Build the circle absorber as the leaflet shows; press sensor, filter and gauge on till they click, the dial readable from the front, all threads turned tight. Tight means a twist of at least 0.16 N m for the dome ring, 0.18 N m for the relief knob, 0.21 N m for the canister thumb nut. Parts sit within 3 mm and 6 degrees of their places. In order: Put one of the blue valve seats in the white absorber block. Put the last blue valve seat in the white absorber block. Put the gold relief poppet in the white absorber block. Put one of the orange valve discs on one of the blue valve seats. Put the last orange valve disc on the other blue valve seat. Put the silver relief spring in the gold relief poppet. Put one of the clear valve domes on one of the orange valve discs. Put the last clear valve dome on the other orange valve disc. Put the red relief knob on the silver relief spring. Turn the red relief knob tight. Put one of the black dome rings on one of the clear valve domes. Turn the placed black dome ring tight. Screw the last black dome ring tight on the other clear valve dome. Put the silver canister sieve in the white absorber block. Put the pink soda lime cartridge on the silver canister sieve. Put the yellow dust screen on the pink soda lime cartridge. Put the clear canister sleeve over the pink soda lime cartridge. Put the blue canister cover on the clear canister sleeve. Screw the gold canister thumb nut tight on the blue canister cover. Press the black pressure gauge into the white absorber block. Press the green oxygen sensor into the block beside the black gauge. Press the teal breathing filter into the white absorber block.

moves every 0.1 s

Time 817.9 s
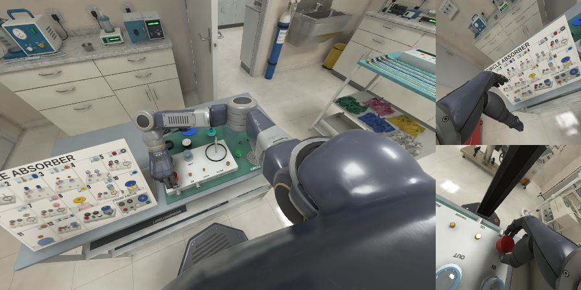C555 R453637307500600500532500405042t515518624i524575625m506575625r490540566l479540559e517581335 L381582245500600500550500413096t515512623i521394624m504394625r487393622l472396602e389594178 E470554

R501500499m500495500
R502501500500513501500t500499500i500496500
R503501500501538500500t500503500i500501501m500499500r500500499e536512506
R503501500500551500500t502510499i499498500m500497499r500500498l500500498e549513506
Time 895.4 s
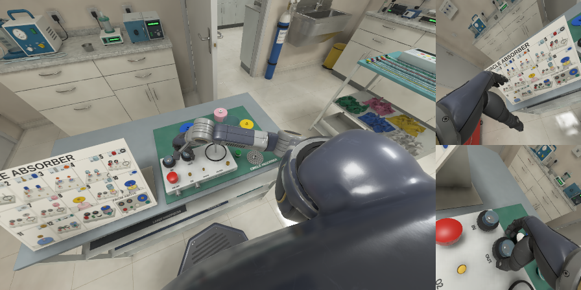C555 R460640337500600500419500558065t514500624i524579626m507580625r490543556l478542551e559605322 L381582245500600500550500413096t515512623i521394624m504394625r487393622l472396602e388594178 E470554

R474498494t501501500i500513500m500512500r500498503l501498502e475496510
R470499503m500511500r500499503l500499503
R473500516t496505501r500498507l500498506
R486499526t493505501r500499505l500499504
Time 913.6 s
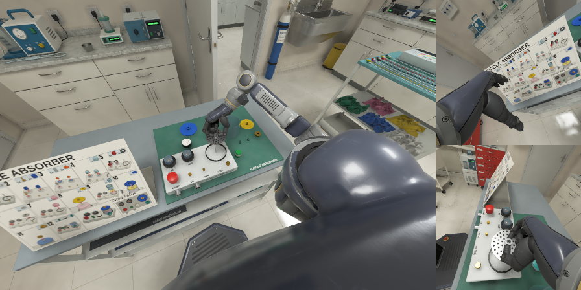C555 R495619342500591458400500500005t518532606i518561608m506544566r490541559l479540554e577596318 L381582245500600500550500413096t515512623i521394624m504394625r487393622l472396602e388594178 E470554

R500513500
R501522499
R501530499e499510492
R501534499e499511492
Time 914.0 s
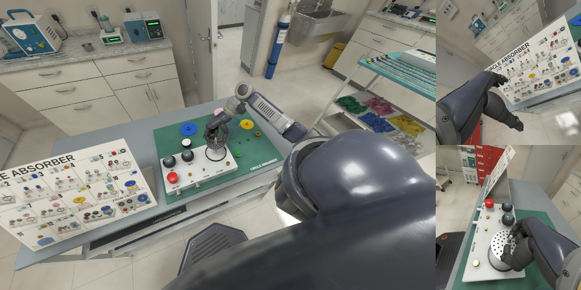C555 R495628342500591458400500500005t518532606i518561608m506544566r490541559l479540554e576600315 L381582245500600500550500413096t515512623i521394624m504394625r487393622l472396602e388594178 E470554

R501534499e497512492
R501533500
R501530499
R501523499
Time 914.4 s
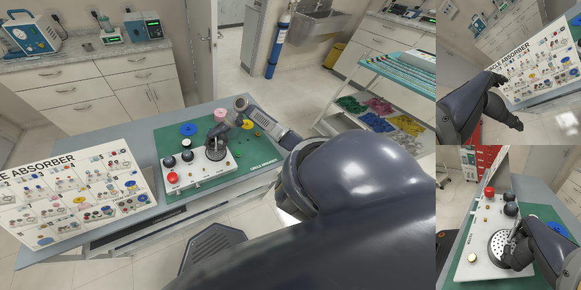C555 R495644341500590457400500500005t518532606i518561608m506544566r490541559l479540554e575606311 L381582245500600500550500413096t515512623i521394624m504394625r487393622l472396602e388594178 E470554

R501514499
R500507499
hold
Rt499501499i501496497
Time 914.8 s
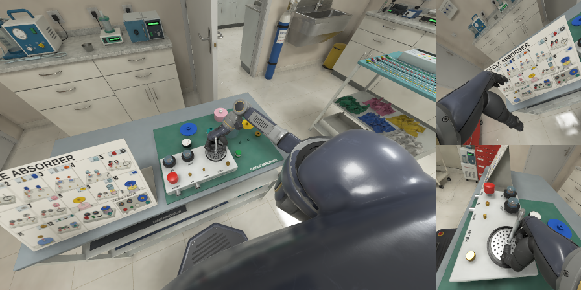C555 R495647342500591458400500500005t518532606i518561608m506544566r490541559l479540554e574608310 L381582245500600500550500413096t515512623i521394624m504394625r487393622l472396602e388594178 E470554

hold
hold
hold
Ri500498499
R501500500t501500500i500499500
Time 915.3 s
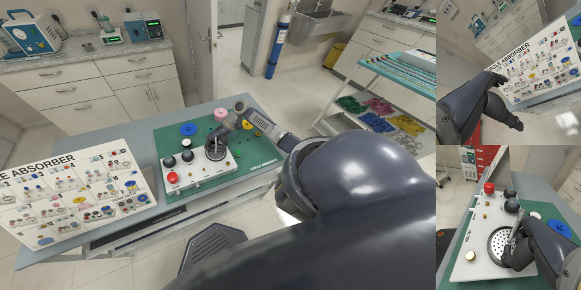C555 R495647342500591458400500500006t517532606i518561608m506544566r490541559l479540554e574608310 L381582245500600500550500413096t515512623i521394624m504394625r487393622l472396602e388594178 E470554

Rt500498500i500501500
Rt500497500i500503500
R501497499t500495501i500504500
R501494499t499495500i499506500m500500502r500500502l500500501
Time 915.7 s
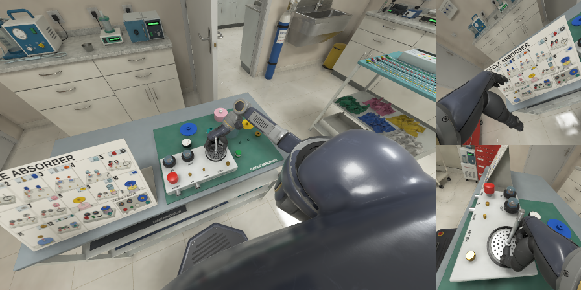C555 R496646342500591458400500500012t518528607i518565608m506544566r490541559l479540554e574607310 L381582245500600500550500413096t515512623i521394624m504394625r487393622l472396602e388594178 E470554

R501489500t499497500m500499505r500500503l500499503
R500484502500501500500t499498500i499504500m500500505r500500503l500499504
R501483508501503500500t499491500i499510499m500500505r500500503l500499504
R502484514502504500500t498485508i498517511m500500503l501499502e503489508
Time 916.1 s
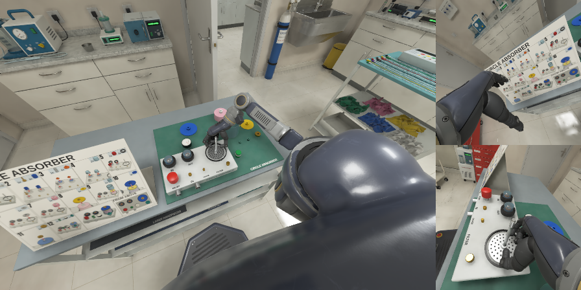C555 R496640344499591459400500503024t516520607i516574608m506544573r490541564l478539558e574605312 L381582245500600500550500413096t515512623i521394624m504394625r487393622l472396602e388594178 E470554

R503486521502506500500t499482515i499521518r500500502l501500501
R504487527503509500500t500477515i499521514m500500501r500500502l501500501
R504488531503510500500t502479509i500513505l500500501
R504489533504510499500t500486502i500509499r500499501
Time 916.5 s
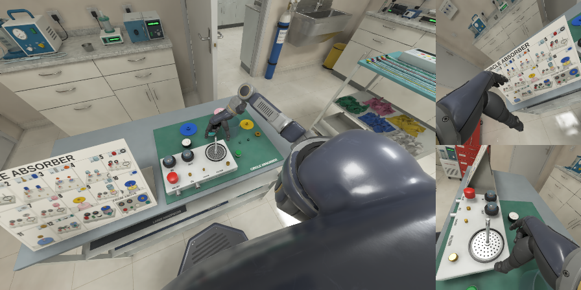C555 R497635357494593463401500516063t517493624i515599625m506544574r490541566l479539560e575601316 L381582245500600500550500413096t515512623i521394624m504394625r487393622l472396602e388594178 E470554

R504490534504511499500t499494500
R505490535504511499500e498487511
R505491535504510499500e497486511
R504493535504511499500e496489510
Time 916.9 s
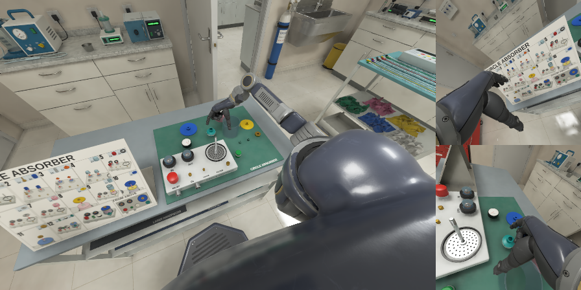C555 R499631373490595469405500532069t515490624i515603624m506544574r490540566l479539560e573596321 L381582245500600500550500413096t515512623i521394624m504394625r487393622l472396602e388594178 E470554

R504495535504511499500e494490510
R504496535505511498500
R504498535505511498500
R504501535504511498500
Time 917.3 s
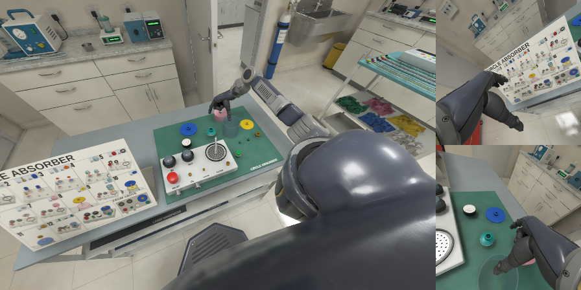C555 R500630387488596476411500545069t515490624i515603624m506544574r490540566l479539560e570591325 L381582245500600500550500413096t515512623i521394624m504394625r487393622l472396602e388594178 E470554

R504502535504511498500
R504502535504511498500
R504503532504510498500
R503504529503509498500
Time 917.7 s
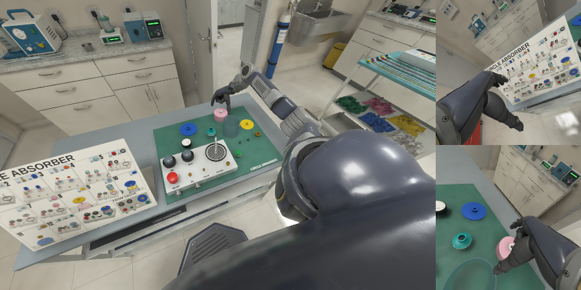C555 R502631405488598484420501560069t515490624i515603624m506544574r490540566l479539560e564588329 L381582245500600500550500413096t515512623i521394624m504394625r487393622l472396602e388594178 E470554

R502505523503508499500
R502508518502506499500e490494506
R502511511502504499500
R502512506501502499500
